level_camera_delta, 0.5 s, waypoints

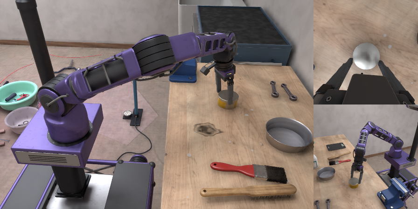R 274 600 870, 18 98 5, 30 -1 -96, 80. Camera 649, 0 60 80, 100 0 0

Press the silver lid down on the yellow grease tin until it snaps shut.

R509481503500500501459
